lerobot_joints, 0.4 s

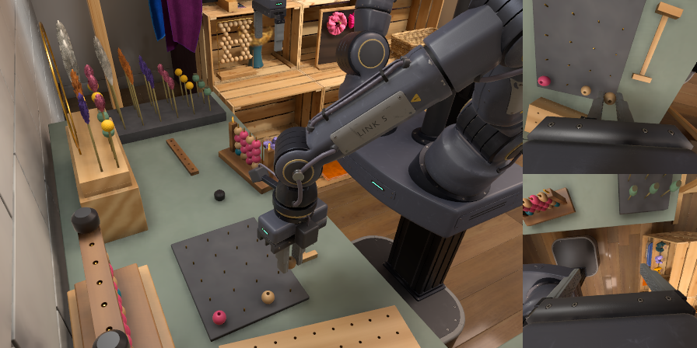R joints 15 -19 -13 116 -23 74 -23, 230 -402 252, 1 0 -100, 0 -100 0, 110. L joints 3 39 9 99 -35 49 -51, 481 183 69, 0 0 -100, -99 -17 0, 21. Torso joints 482. Base. Camera 737 580 612, -36 -72 -60, -90 44 1
{"right_j1.pos": 15.4, "right_j2.pos": -19.4, "right_j3.pos": -13.0, "right_j4.pos": 116.4, "right_j5.pos": -22.8, "right_j6.pos": 73.5, "right_j7.pos": -23.2, "right_grip.pos": 100, "left_j1.pos": 2.7, "left_j2.pos": 39.2, "left_j3.pos": 9.4, "left_j4.pos": 99.1, "left_j5.pos": -35.2, "left_j6.pos": 49.4, "left_j7.pos": -50.7, "left_grip.pos": 19, "t1.pos": 481.5, "forward.pos": 0.0, "left.pos": 0.0, "turn_left.pos": 0.0}

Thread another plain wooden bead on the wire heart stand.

{"right_j1.pos": 15.4, "right_j2.pos": -19.3, "right_j3.pos": -12.9, "right_j4.pos": 116.4, "right_j5.pos": -22.8, "right_j6.pos": 73.5, "right_j7.pos": -23.2, "right_grip.pos": 100, "left_j1.pos": -9.7, "left_j2.pos": 38.2, "left_j3.pos": 11.7, "left_j4.pos": 101.3, "left_j5.pos": -33.1, "left_j6.pos": 53.2, "left_j7.pos": -38.1, "left_grip.pos": 13, "t1.pos": 481.5, "forward.pos": 0.0, "left.pos": 0.0, "turn_left.pos": 0.0}
